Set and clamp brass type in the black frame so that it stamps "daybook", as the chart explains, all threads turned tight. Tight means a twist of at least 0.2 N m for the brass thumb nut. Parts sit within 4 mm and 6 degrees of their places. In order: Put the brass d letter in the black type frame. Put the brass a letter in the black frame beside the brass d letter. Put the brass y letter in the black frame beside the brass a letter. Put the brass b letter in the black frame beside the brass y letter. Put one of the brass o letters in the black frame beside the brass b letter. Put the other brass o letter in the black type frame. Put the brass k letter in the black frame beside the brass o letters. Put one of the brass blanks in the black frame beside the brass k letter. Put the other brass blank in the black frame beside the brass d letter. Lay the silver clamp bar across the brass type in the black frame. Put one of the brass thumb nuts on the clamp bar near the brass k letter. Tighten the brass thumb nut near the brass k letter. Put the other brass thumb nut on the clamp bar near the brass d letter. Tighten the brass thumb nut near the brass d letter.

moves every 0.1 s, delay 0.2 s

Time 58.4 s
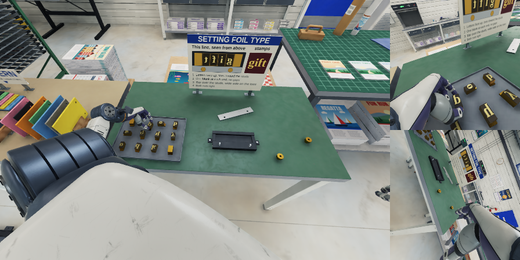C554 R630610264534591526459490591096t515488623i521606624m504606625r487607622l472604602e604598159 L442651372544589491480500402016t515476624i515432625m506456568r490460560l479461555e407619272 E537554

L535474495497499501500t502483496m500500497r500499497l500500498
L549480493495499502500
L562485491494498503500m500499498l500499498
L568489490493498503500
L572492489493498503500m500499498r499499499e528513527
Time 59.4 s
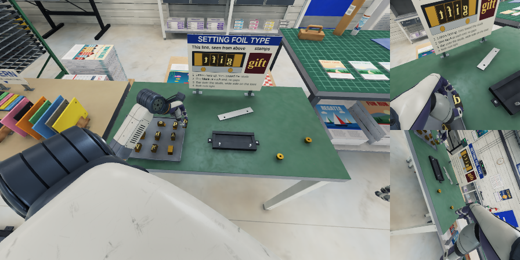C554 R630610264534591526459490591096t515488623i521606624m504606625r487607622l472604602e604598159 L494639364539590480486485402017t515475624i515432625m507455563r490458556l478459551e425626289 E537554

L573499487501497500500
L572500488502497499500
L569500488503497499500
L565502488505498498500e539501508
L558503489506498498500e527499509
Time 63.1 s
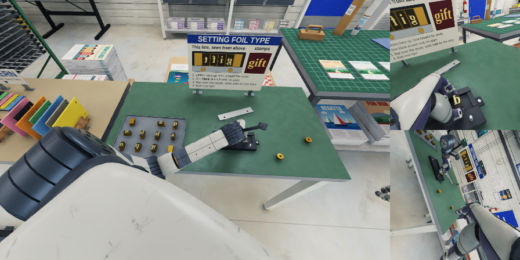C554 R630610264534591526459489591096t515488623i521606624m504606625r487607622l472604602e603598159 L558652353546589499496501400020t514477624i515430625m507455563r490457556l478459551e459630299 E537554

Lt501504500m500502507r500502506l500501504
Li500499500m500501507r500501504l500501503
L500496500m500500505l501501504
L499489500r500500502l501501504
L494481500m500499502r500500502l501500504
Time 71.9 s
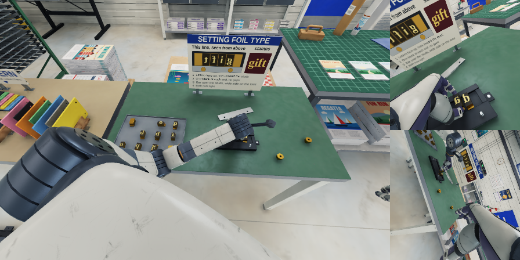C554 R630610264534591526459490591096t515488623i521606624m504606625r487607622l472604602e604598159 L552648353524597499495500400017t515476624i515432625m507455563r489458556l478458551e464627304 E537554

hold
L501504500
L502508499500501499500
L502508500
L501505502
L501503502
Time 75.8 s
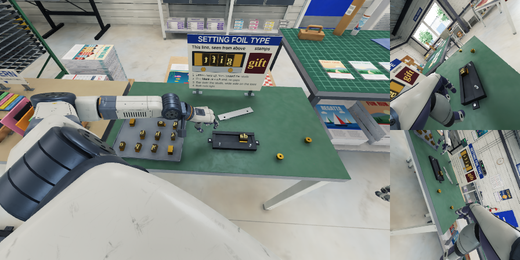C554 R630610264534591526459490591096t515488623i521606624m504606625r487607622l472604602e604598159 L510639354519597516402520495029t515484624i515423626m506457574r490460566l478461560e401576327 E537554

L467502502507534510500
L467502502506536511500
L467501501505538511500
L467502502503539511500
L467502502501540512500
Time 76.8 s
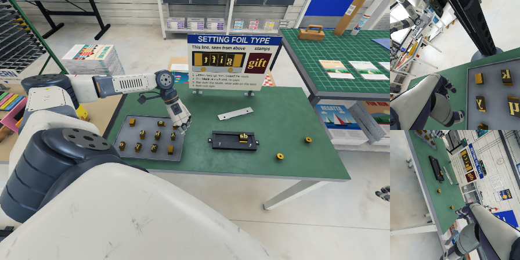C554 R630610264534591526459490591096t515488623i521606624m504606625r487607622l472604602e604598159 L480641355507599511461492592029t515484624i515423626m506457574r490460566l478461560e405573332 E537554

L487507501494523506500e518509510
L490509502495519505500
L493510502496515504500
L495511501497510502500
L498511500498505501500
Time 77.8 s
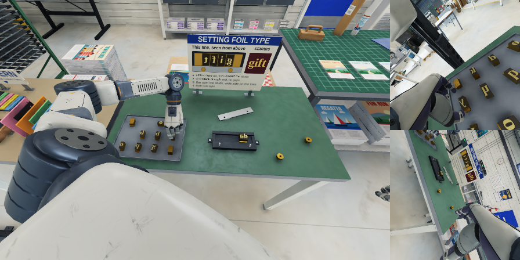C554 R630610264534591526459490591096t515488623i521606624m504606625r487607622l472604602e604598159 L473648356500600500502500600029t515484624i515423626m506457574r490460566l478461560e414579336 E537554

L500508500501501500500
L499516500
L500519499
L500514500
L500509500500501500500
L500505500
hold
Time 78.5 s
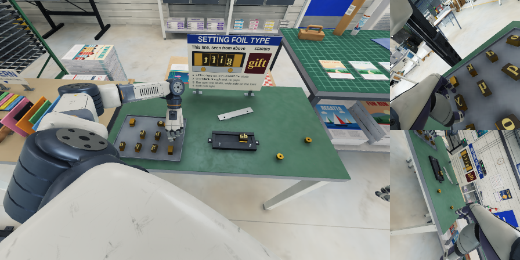C554 R630610264534591526459490591096t515488623i521606624m504606625r487607622l472604602e604598159 L472654356500600500503500600029t515484624i515423626m506457574r490460566l478461560e416582336 E537554

hold
hold
Lt500495500i500505500
hold
Lt500495500i500506500
Lt500496500i500506500
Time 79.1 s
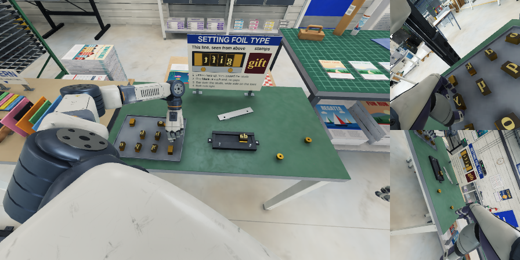C554 R630610264534591526459490591096t515488623i521606624m504606625r487607622l472604602e604598159 L473655356500600500504500600024t515480624i515426626m506457574r490460566l478461560e416582336 E537554

Lt500496500i500506500
Lt500496500i500506500
Lt500500499i500502500
Lt501494499i501508498m500500499r500500499l501500499
Lt501487497i502514496m500500497r500500497l501500497
Lt501482496i502518495
L500496500i502516495m500500497r500500497
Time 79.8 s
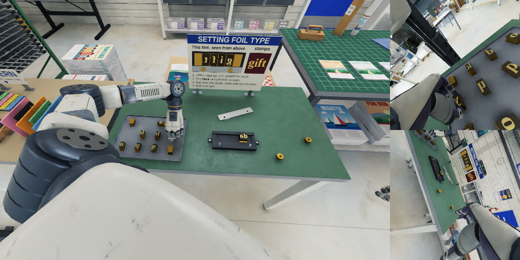C554 R630610264534591526459490591096t515488623i521606624m504606625r487607622l472604602e604598159 L472655356500600500504500600017t515477624i516432625m506457573r490460565l479461559e416582336 E537554

L500489500t501482496i502517495m500500497r500500497l501500497
L503480500500499500500m500500497
L509473499501497500500m500500497r500500497
L516472499503490498500m500500497r500499497l500500498
L523477498506481495500
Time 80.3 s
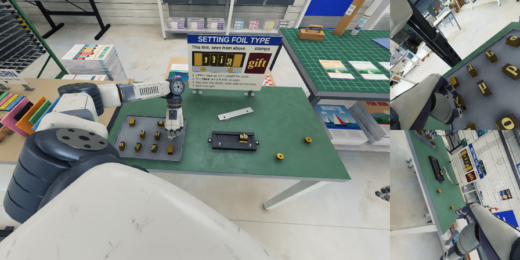C554 R630610264534591526459490591096t515488623i521606624m504606625r487607622l472604602e604598159 L473650356500600500503500600016t515476624i515433625m506457568r490460561l479461555e415580336 E537554

L527484498507472493500m500500497r500499498l500500498
L531489497508467491500
L533492497507464489500m500499498r500499498l500499498
L534494497506463488500
L534495497505463487500
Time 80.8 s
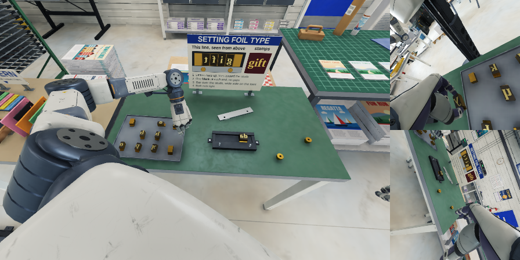C554 R630610264534591526459490591096t515488623i521606624m504606625r487607622l472604602e604598159 L486641355507599512464491593016t515476624i515433625m506457564r490459558l479461553e408576334 E537554

L534496498504463487500t502482495m500499499r499498499l500499499e487490493
L534498498502462486500
L535498498500462486500
L535499498498463486500
L535498497497465487500e504522494
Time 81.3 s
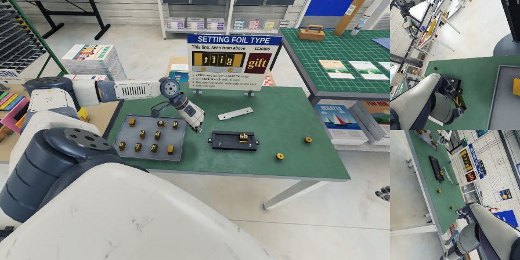C554 R630610264534591526459490591096t515488623i521606624m504606625r487607622l472604602e604598159 L504639355515595526412500548017t515476624i515433625m506455563r490457556l478459551e403573330 E537554

L534499497495465487500e508539488
L535499497494463487500e514554482
L534500499493462489500e523565477
L534499500492462490500
L533500501491461492500
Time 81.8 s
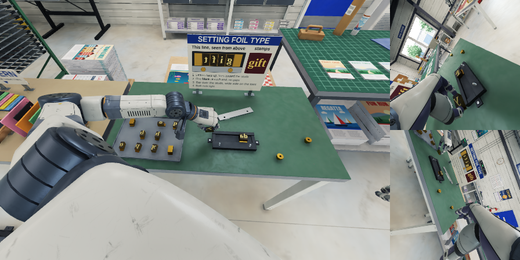C554 R630610264534591526459490591096t515488623i521606624m504606625r487607622l472604602e604598159 L519639354517595527402519496017t516476624i515433625m506455563r490457556l478459551e408592325 E537554

L532500501490461493500
L531501500489461495500
L529502500489462497500
L528502500489463499500
L525503500489466500500
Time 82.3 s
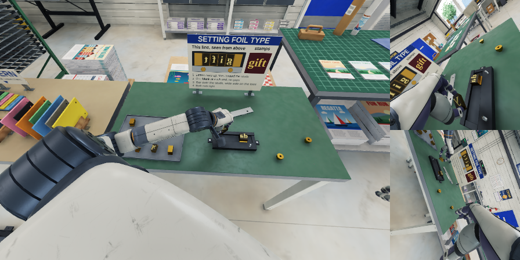C554 R630610264534591525459490591096t515488623i521606624m504606625r487607622l472604602e604598159 L535639354513597519431523431017t516476624i515433625m506455563r490457556l478459551e434621311 E537554

L522504500489469501500
L519505500490472503500
L516506500492475503500e547500497
L513507500493478504500e535495505
L509509501494482503500e526493508
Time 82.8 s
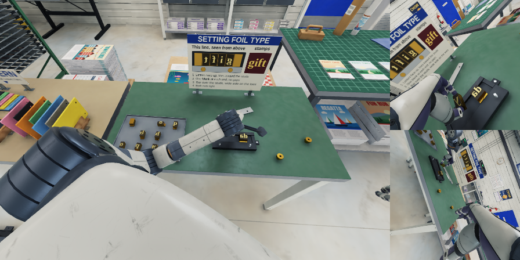C554 R630610264534591525459490591096t515488623i521606624m504606625r487607622l472604602e604598159 L545641354505600507471508405017t516476624i515433625m506455563r490457556l478459551e463627304 E537554

L507512500496487503500e519496503
L504514500497491502500
L502511499t500482495l500499500
L500507500
L500504500
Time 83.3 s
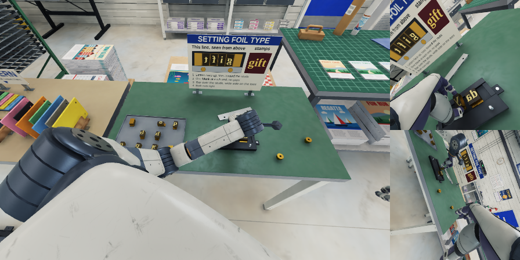C554 R630610264534591526459490591096t515488623i521606624m504606625r487607622l472604602e603598159 L548647354500600500495500400017t515476624i515433625m506455563r490457556l478459551e471626305 E537554

L500502500
hold
hold
hold
L502504500
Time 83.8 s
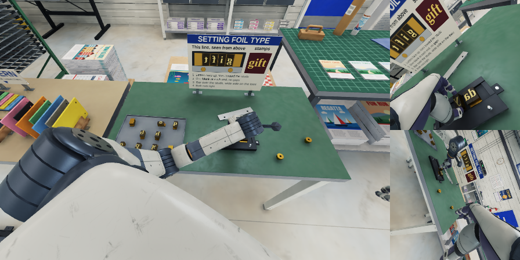C554 R630610264534591526459490591096t515488623i521606624m504606625r487607622l472604602e604598159 L548648353500600500495500400017t514476624i515433625m506455563r490457556l478458551e471626305 E537554

L503508500501501500500
L503508500
L501504502
L500502502
L500503501
L501504500
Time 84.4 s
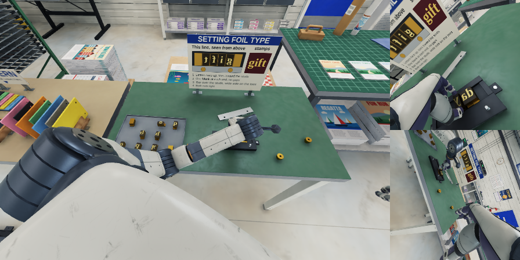C554 R630610264534591526459490591096t515488623i521606624m504606625r487607622l472604602e604598159 L549651354500600501494501400017t514476624i515433625m506455563r490457556l478458551e471626305 E537554

L502503499
L502502499t502482495
hold
hold
hold
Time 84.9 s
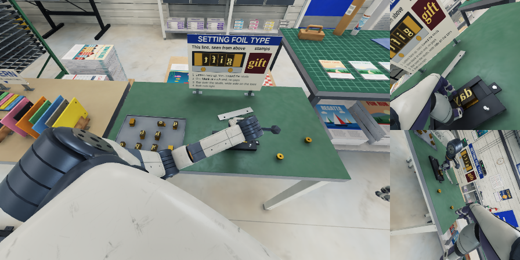C554 R630610264534591526459490591096t515488623i521606624m504606625r487607622l472604602e604598159 L550652354500600501494501400017t514476624i515433625m506455563r490457556l478458551e471627304 E537554

L500500500t501491498i501509498
Lt499500500i500501500
Lt500502500i500498500
L500499500t500504500i500496500
Lt500507500i500491500m500501503r500501502l500501501
Lm500501507r501503503l501503503
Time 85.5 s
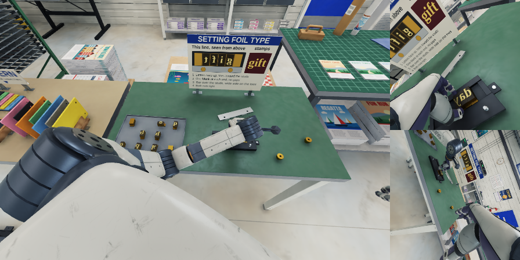C554 R630610264534591526459490591096t515488623i521606624m504606625r487607622l472604602e604598159 L550652354500600501494501400022t514479624i515429625m506455563r490457556l478458551e471627304 E537554

Lt500503500i500495500m500502507r500501505l501502506
Lm500501507r500501503l501501504
Lt501500500m500500505r500500502
Lt501500500r500499504l500500502
L500496500r500500504l500500503
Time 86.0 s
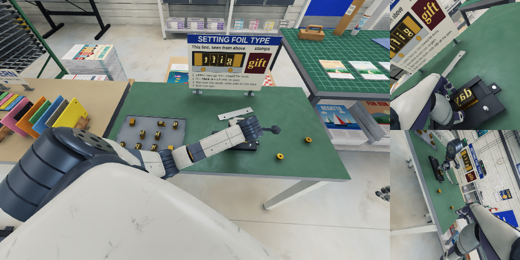C554 R630610264534591526459490591096t515488623i521606624m504606625r487607622l472604602e604598159 L550652354500600501494501400029t515484624i515423626m506457573r490459561l478460556e471627304 E537554

L499489500m500500501l500500502
L495481500l501500502
L486476501r500501501
L473476502498500499500
L458481503495499498500r500500501
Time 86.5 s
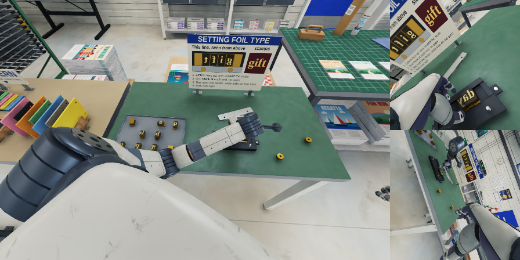C554 R630610264534591526459490591096t515488623i521606624m504606625r487607622l472604602e603598159 L546645354500600501494501400029t515484624i515423626m506457574r490460565l479460559e471626305 E537554

L444487504493499497500r500500501e456502502
L434492505492499497500
L429494505492499496500
L428496505493498495500
L427498505494498495500
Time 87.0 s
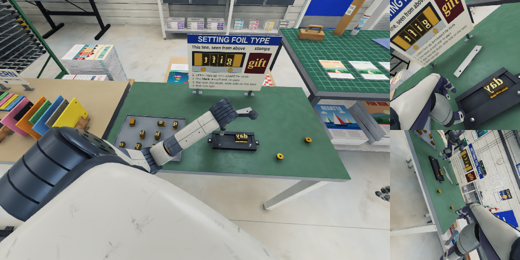C554 R630610264534591526459490591096t515488623i521606624m504606625r487607622l472604602e604598159 L521640355506599490495491401029t515484624i515423626m506457574r490460566l479460559e450627305 E537554

L427500504496498495500
L427500504497498494500
L427501504498497493500
L427501504499497493500
L427502503501497492500
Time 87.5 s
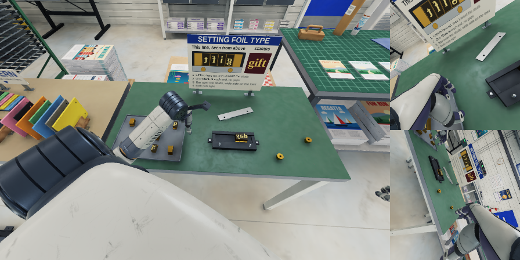C554 R630610264534591526459490591096t515488623i521606624m504606625r487607622l472604602e603598159 L487639357516597484497484401029t515484624i515423626m506457574r490460566l479460559e420623292 E537554

L430503503503498491500
L433504503504498491500
L437504502505497491500
L444505502506497491500
L451507501506498491500
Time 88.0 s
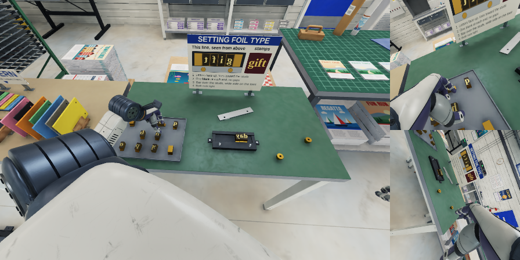C554 R630610264534591526459489591096t515488623i521606624m504606625r487607622l472604602e604598159 L454640359531594489499489401029t515484624i515423626m506457574r490460566l479460559e403616268 E537554

L458508501506499492500
L467510501506499493500
L476513500505499494500
L486514500503499496500
L494512500
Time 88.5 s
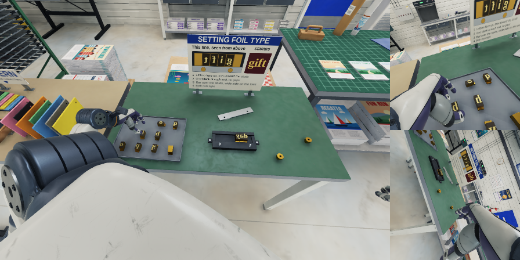C554 R630610264534591526459490591096t515488623i521606624m504606625r487607622l472604602e604598159 L435644359544590499500499400029t515484624i515423626m506457574r490460566l479460559e402613255 E537554

L499508500
L500505500
hold
hold
hold
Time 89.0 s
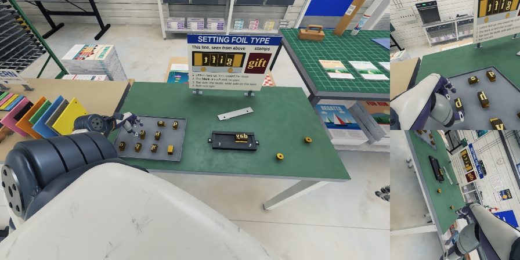C554 R630610264534591526459490591096t515488623i521606624m504606625r487607622l472604602e604598159 L434648359545589500500500400029t515484624i515423626m506457574r490460566l479460559e403614254 E537554

L501507500501500499500
L501515501501501499500
L501518500
L500515500
L500509500
L500505500
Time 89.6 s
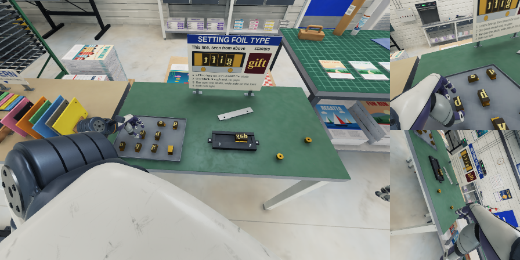C554 R630610264534591526459490591096t515488623i521606624m504606625r487607622l472604602e604598159 L434654359546589500500500400029t515484624i515423626m506457574r490460566l479460559e404615253 E537554

hold
L500501500
hold
hold
Lt500495500i500506500
hold
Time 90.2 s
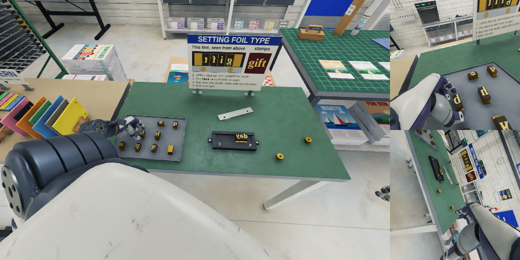C554 R630610264534591526459490591096t515488623i521606624m504606625r487607622l472604602e604598159 L434655360546589500500500400029t515484624i515423626m506457574r490460566l479460559e405615253 E537554

Lt500495500i500506500
Lt500496500i500506500
Lt500496500i500506500
Lt500496500i500506500
Lt500499500i500503499
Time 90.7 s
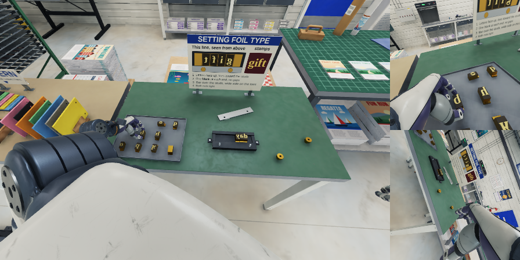C554 R630610264534591526459490591096t515488623i521606624m504606625r487607622l472604602e604598159 L434655360546589500500500400019t515478624i515431626m506457574r490460566l479460559e405615253 E537554

Lt500493499i501509498m500500499r500500499l500500499
Lt501487497i502515496m500500497r500500497l500500497
Lt501482496i502517495
L500496500m500500497r500500497
L500489500t501482496i502518495m500500497r500500497l501499498
L504481500t502482495i503518495m500500497l501499498
L510474499m500500497r500500497l501499498
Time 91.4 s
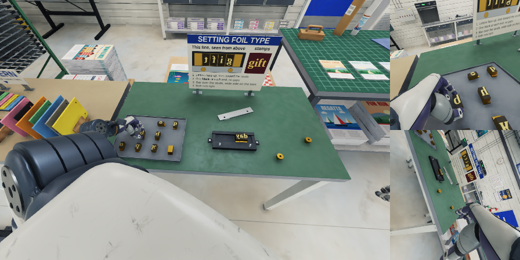C554 R630610264534591526459490591096t515488623i521606624m504606625r487607622l472604602e604598159 L434654360546589500500500400017t515477624i515433625m506457571r490460563l479460557e404615253 E537554

L523472499498500501500m500500497r500500497l500500498
L537475499496500502500
L552482499494501502500m500500497r500499497l500500498e508511523
L561487498493501502500
L567490498493501502500
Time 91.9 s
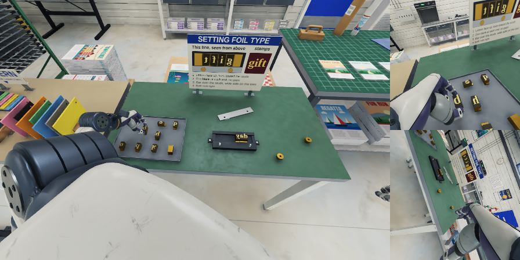C554 R630610264534591526459490591096t515488623i521606624m504606625r487607622l472604602e604598159 L447642359544590496500496400017t515477624i515433626m506457566r490460558l479459553e404616258 E537554

L569492498493501502500m500499498r499499499l500499499
L571494497494501502500
L570496497495501502500
L570497497497501501500m500499499r500498499
L570498496498501500500
